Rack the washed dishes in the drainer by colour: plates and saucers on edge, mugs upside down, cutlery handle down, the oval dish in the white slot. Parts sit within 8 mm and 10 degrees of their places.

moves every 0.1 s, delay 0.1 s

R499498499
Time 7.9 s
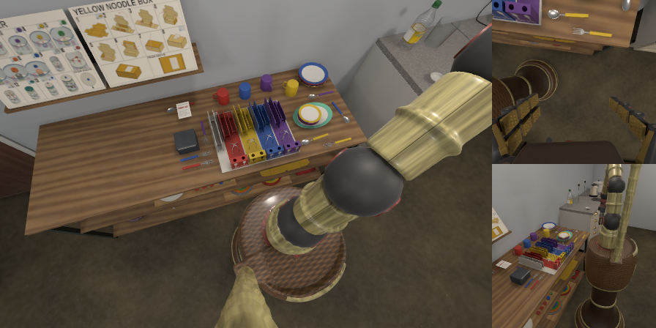C566 R636695347500600500590500544132e582547305

hold
hold
R500498498e500503499
Re498505498
Re497506497
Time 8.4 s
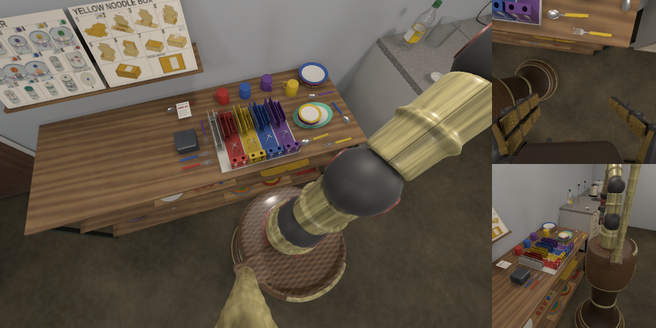C566 R636694347500600500590500544132e581546305

Re497506497
Re496508497
Re495509496
Re494510496
Re493510495
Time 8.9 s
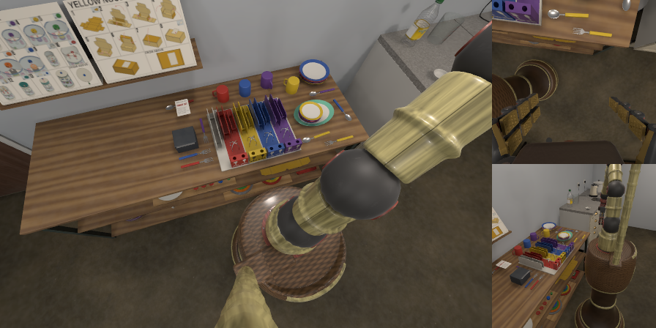C566 R636688347500600500590500544132e578543303

Re493512495
Re493512495
Re493512495
Re494512495
R499498499e494512495
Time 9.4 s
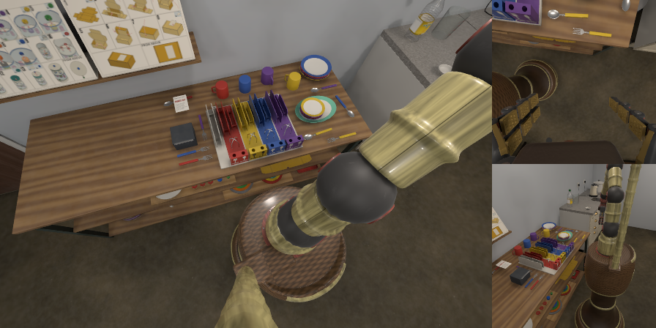C566 R636680347500600500590500544132e575540300

Re494512495
Re494512496
Re495512496
Re495512496
Re495512496
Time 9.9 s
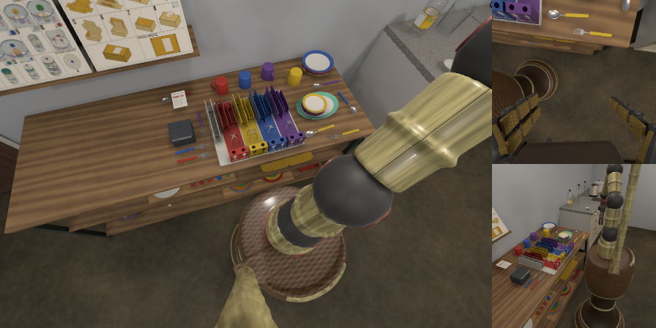C566 R636671347500600500590500544132e571537297

Re495513496
Re496513496
Re495513496
Re495513496
Re495513496
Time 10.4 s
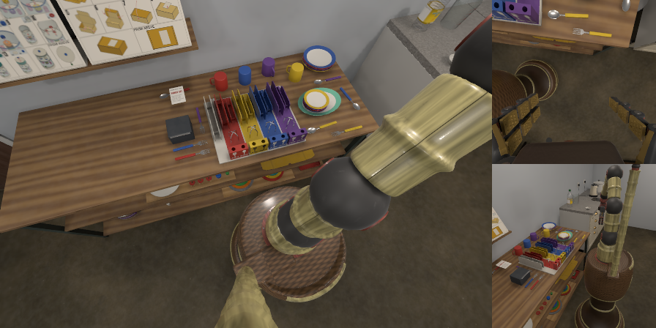C566 R636663347500600500590500544132e568535295

Re496513496
Re496513497
Re496513497
R500499498e496513497
Re496513497
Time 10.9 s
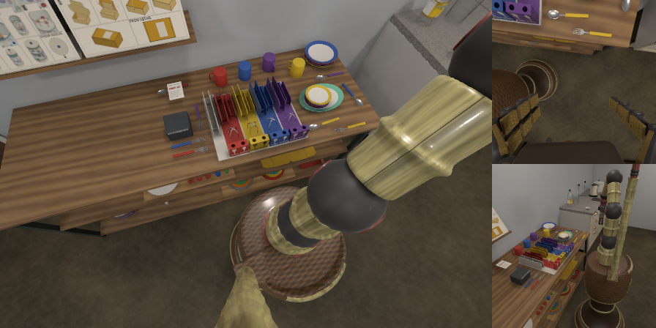C566 R636654347500600500590500544132e564533292

Re496513497
Re497513497
Re497513498
R499499499e497512498
Re497512498
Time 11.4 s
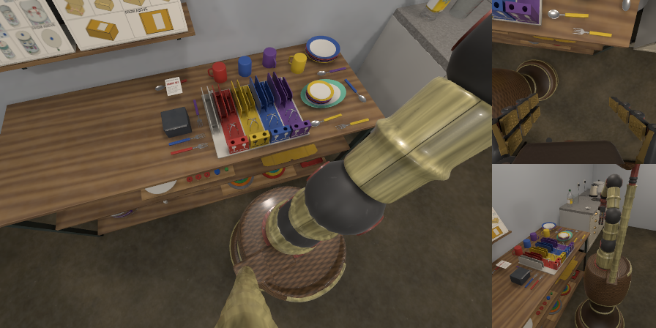C566 R636646347500600500590500544132e562532290

Re497512498
Re497512498
Re498512498
Re498512498
Re499509499
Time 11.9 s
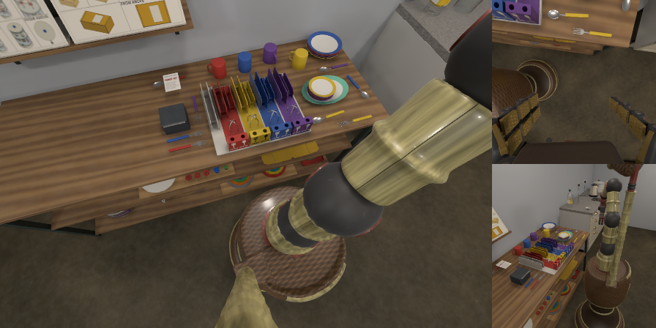C566 R636640347500600500590500544132e560530289

Re500505500
R500499499e501502500
Re502500501
Re502500501
hold
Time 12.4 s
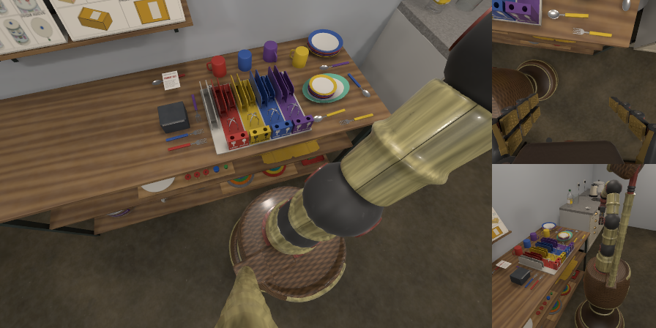C566 R636638347500600500590500544132e559531288

hold
R488508515501499498460
R478518532502499497460
R470525543503498496460
R470526544504498495500
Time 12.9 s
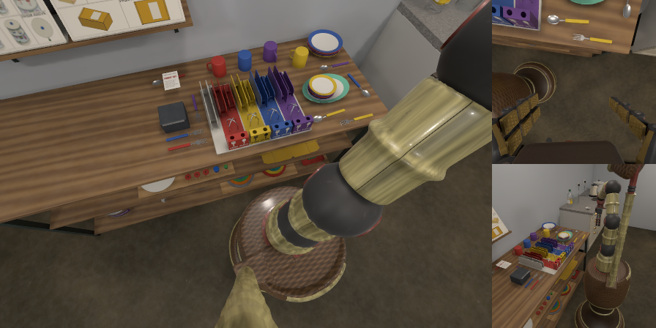C566 R630644358503600501589496545131e558532292

R470526544504498495460
R470525544504499495460
R470526544504498495460
R470525544504498495460
R470524545505498495460
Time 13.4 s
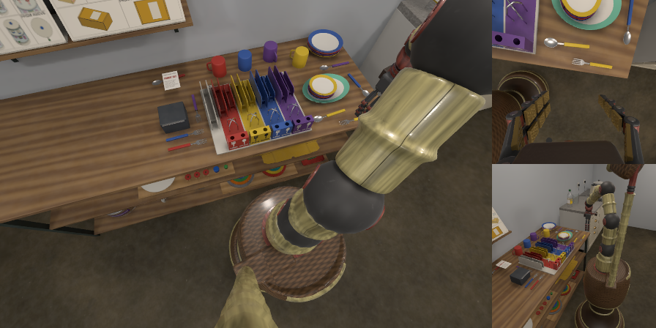C566 R616657378512599506587487548095e557534299

R470523545505499495460
R469522545505499494460
R468522546505498493460
R468522546505498493460
R468523545505498493464
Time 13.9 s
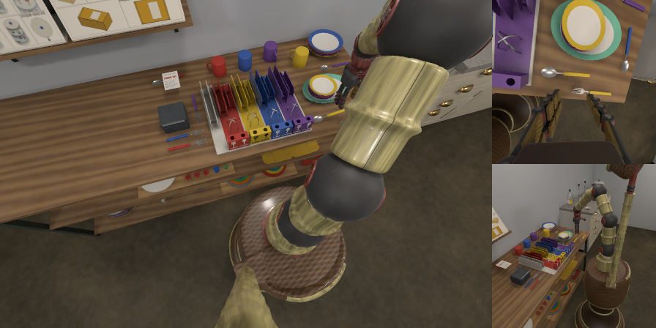C566 R601669401522597513584474548049e554540312

R468522544506499493500
R467523543506499492500
R466523542506499492500
R467524542506499491500
R471526539506499491500
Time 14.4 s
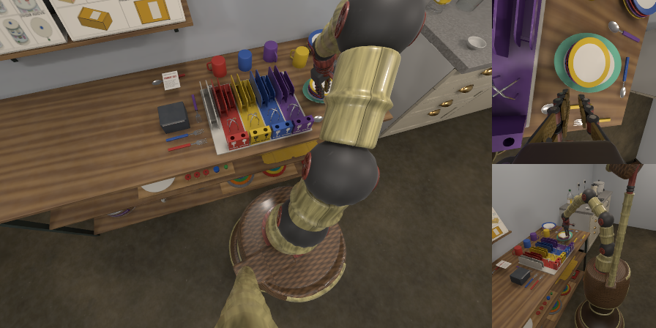C566 R584683425537591521578458546018e546552331

R477526533505499493500
R486517520504499496500
hold
hold
hold
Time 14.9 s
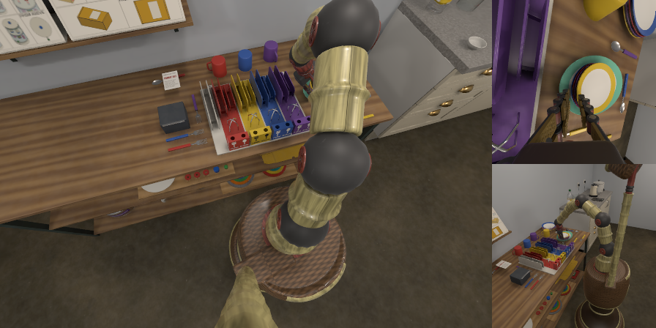C567 R578690434543587526574450545018e542560338

hold
hold
hold
R499497499
hold
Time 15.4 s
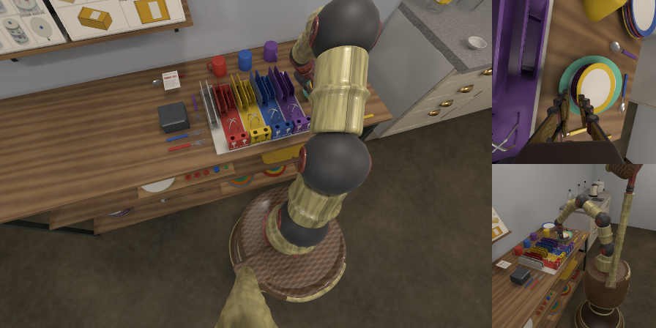C566 R578690434542587526574450545018e542560339

hold
R500498498
hold
R502500500
R505505504
R507509506500500499500
R507510505
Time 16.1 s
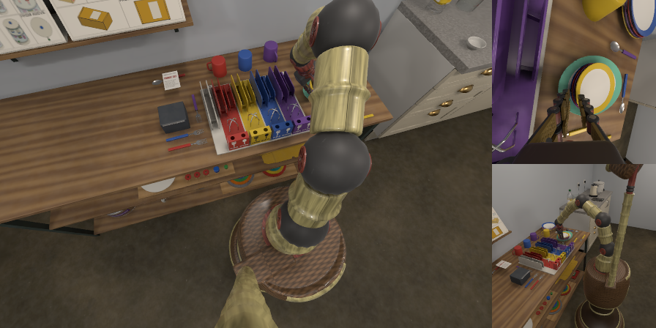C566 R578691435542587526574450545018e543561340

R506508503
R504506502500500500500
R501504499
R497501498
R494499496
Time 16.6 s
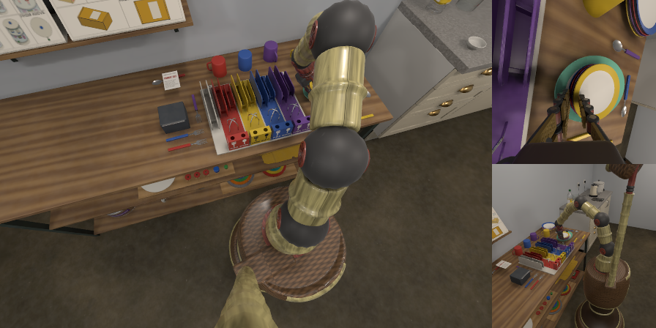C566 R581696437543587526574450545018e544564343

R492498495
R495496495
R500492498
R504492501
R505498503
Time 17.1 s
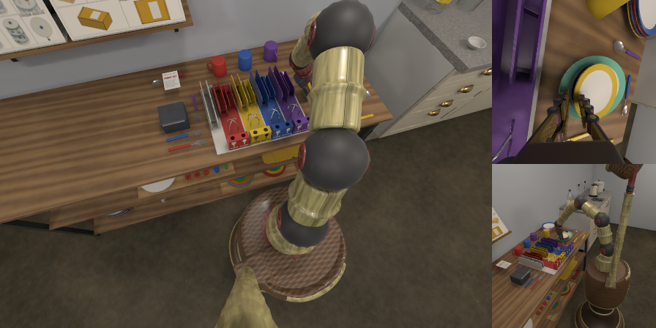C566 R579695436543586526574450545018e543563342

R504503501
R502502500
hold
hold
hold
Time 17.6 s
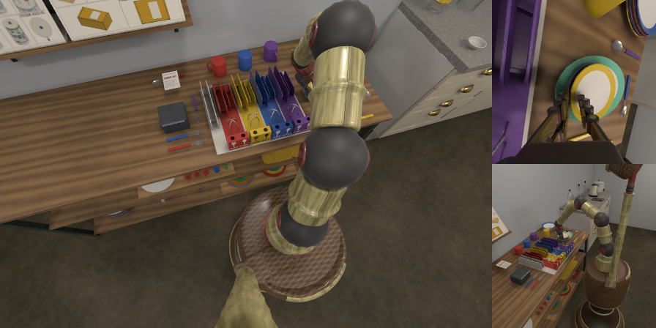C567 R581695437543587526574450545018e544564342

hold
hold
hold
R500497498
hold
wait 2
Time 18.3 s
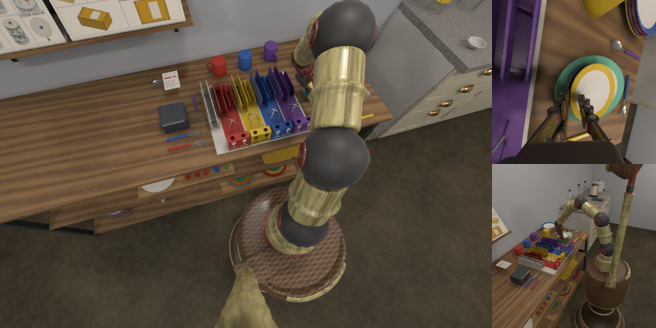C566 R581695437543587526574450545018e544564342

R499498499500500500482
hold
hold
hold
hold
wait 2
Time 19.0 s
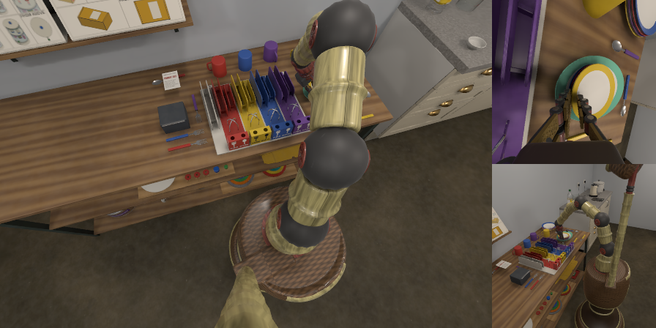C566 R581695437543586526574450545011e544564342

hold
R500498498
R501490499
R503479500
R507467502
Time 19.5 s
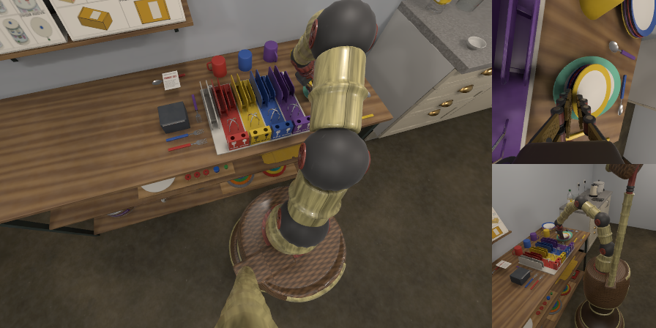C566 R581692438544586526573449545008e544563342

R510461504
R512457506
R509457507499500502500
R494459507498500505500
R476461506498502509500
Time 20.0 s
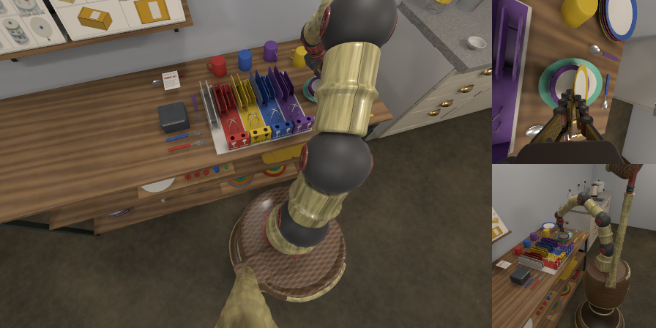C566 R584671441541588525575452546003e545554336

R461463505497503511500
R455465505496503513500
R452467504495502514500
R452469501495503514500
R450470497495503514500
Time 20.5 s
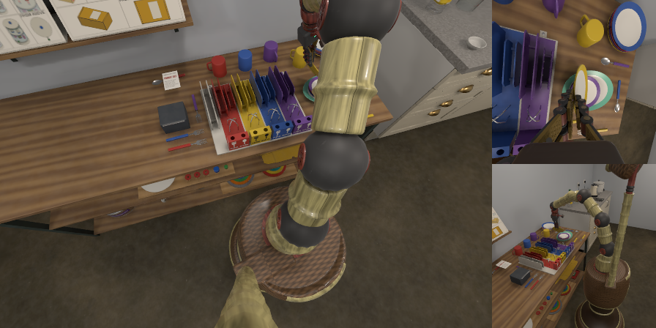C567 R563655443522596516585473544003e541549334

R449472493494503514500
R449473489494504514500
R448475488493504514500
R447478487493505513500
R446482488492505513500
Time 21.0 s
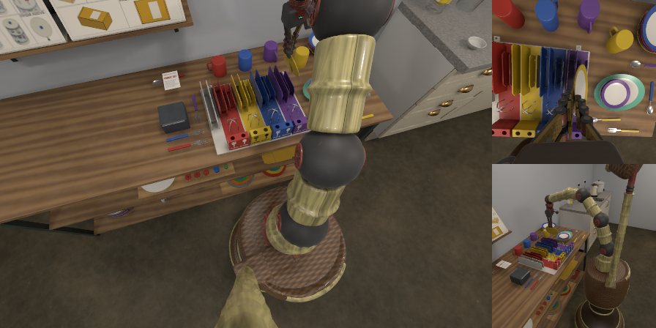C566 R540644439501600506591497541003e538547333

R445489490492505514500
R445497493492505514500
R447510499492506513500
R452522503492506513500
R463532504493504511500
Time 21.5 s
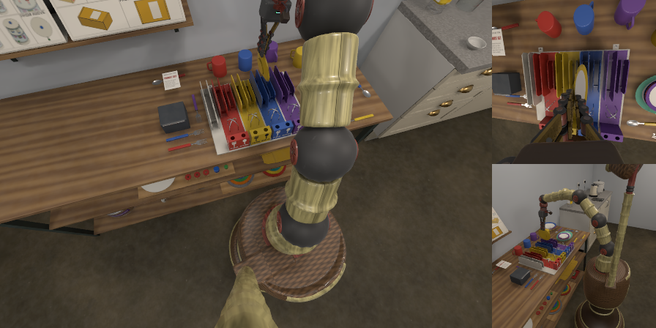C566 R513643437479598493592522531003e534550338

R476533503495503508500
R489521500
R497507498
hold
hold
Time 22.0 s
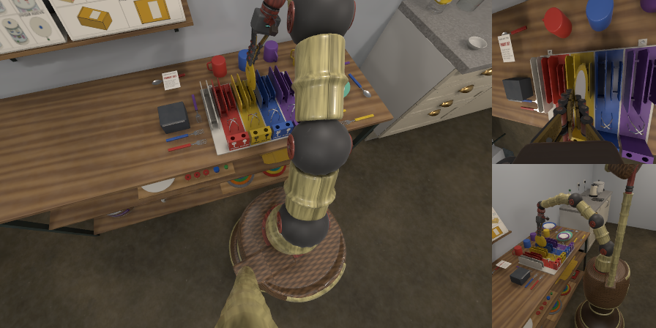C567 R505653438470595488591533526003e532557345

hold
hold
R499499499
R499499499
hold
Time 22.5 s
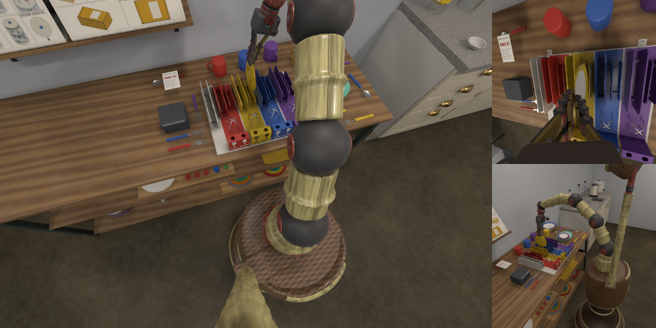C567 R504654438470595488591532526003e532557346

hold
R500498498
hold
R500502498500500501500
R499508498500499502500
R500517498500499503500
R503524500
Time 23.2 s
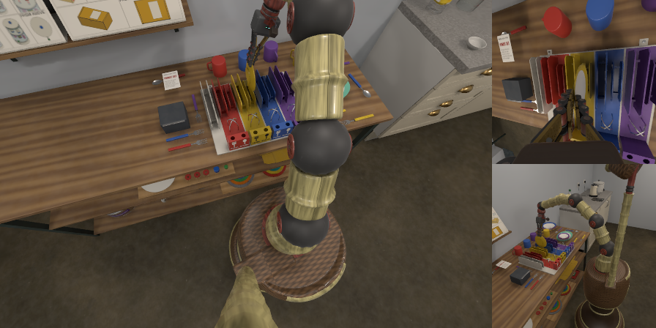C567 R504656438469594488590533527003e533558346

R504527500
R502525499
R500519498
R499513498
R498507498
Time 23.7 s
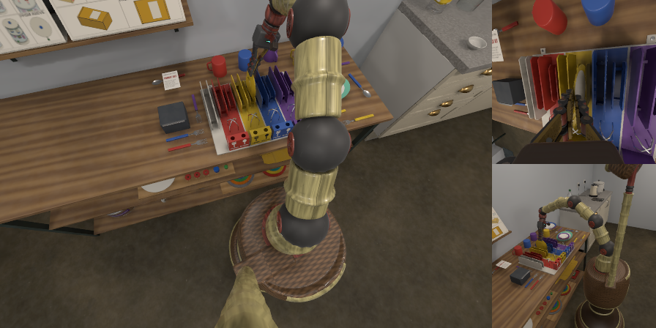C567 R506670438467594488590535527003e533563350

hold
R499499498
hold
R500498499
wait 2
R500497498
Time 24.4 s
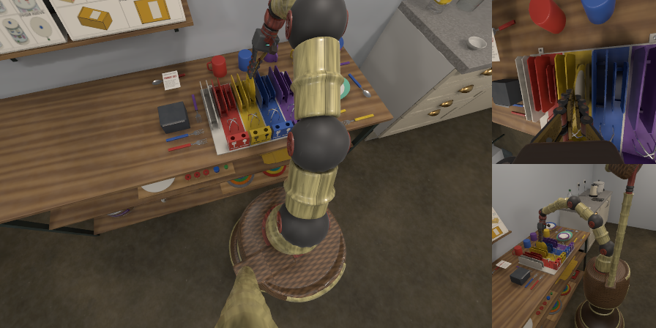C567 R505671438467594488590535527003e533563350

hold
hold
hold
R499498499500500500512
hold
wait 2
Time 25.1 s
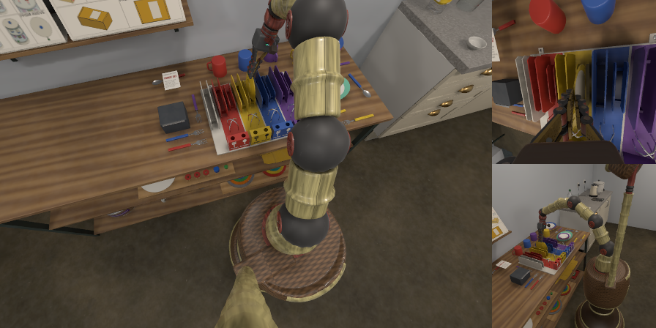C567 R505671438467594488590535527003e533563350

hold
hold
R501496499
R504486499500500499500
R511477500501500497500
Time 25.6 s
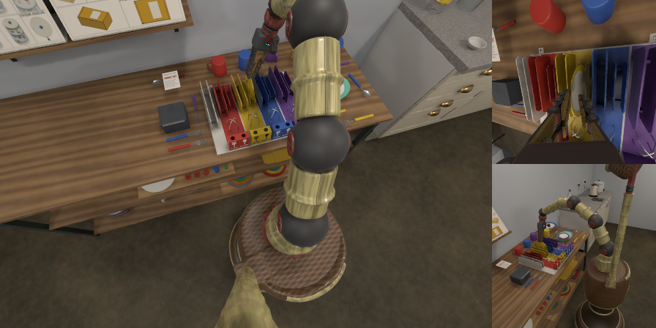C567 R506670438467594488590535527018e534563350

R528481502503501492500
R544495502504501486500
R553507502504501483500
R554512502504500482500
R555514502504499482500
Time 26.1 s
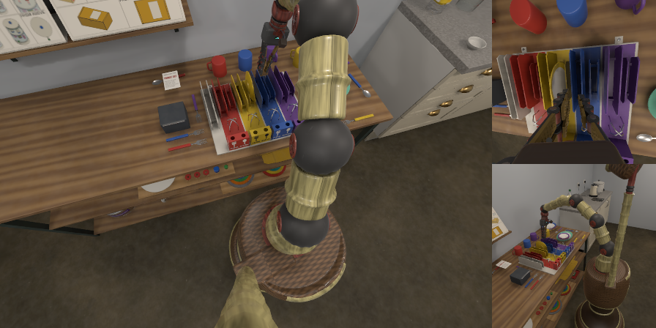C567 R524667440485599493595516527018e536559347

R555513501505499482500
R555511500505499482500
R555510499505499482500
R555510499506499482500
R555511499506500482500
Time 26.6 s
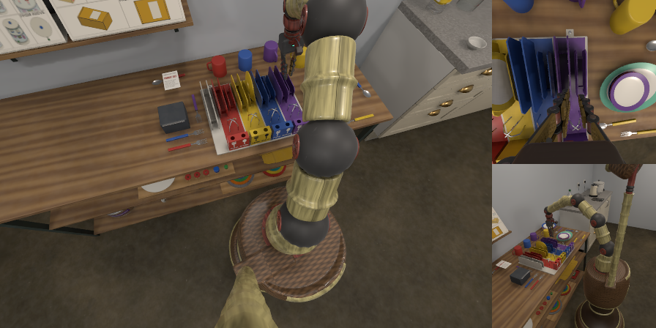C567 R552674441515599501595485529018e540559345

R552517498507500482500
R546526498507500482500
R534536497507499483500
R521539498506499485500
R509527498504500490500
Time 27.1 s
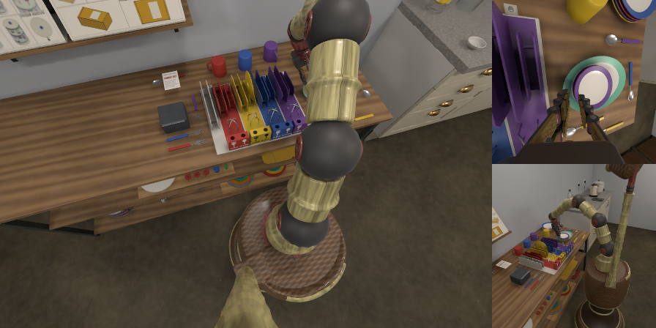C567 R574687441542590512586456526018e541565348

R502510499
hold
hold
hold
hold
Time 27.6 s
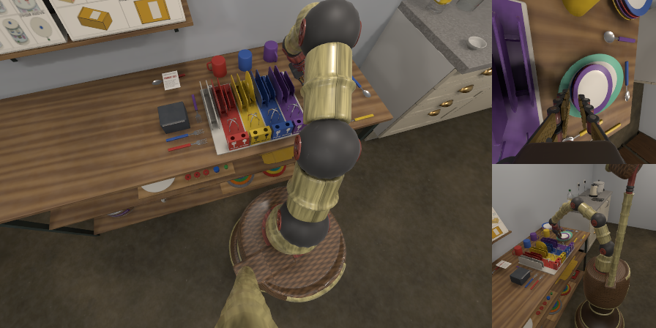C567 R576692441548587514583450524018e540567349

R500499499
R500499498
R500499498
hold
hold
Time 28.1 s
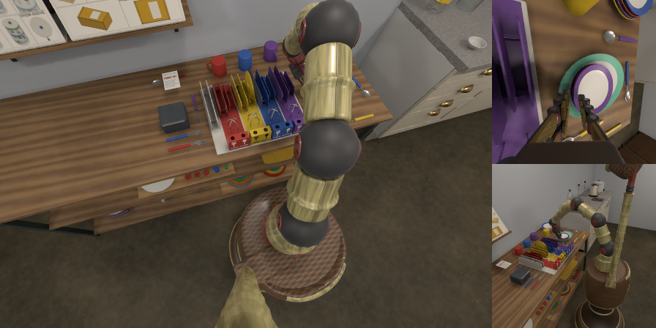C567 R576692441548587514583450524018e540567349

R503506500
R506513501500499499500
R507515501
R504509501
R500503499
R495501496
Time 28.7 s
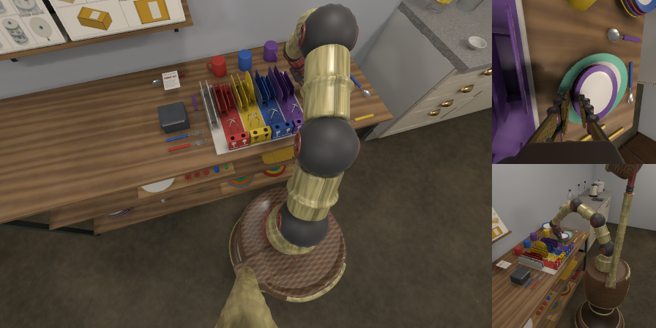C567 R578698442548586514583450525018e541570351

R492499496
R492498497
R497494498
R502491499
R506494500
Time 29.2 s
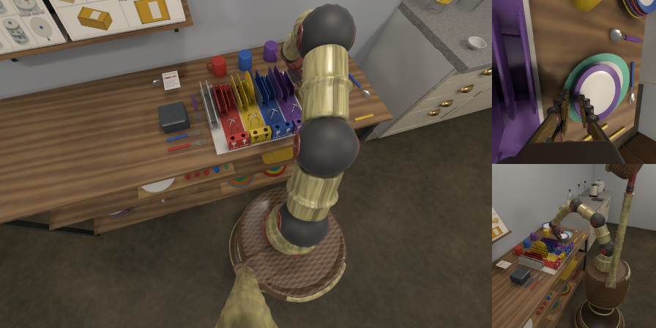C567 R576698441549586514582449525018e540570351

R506501501
R504503500
hold
hold
hold
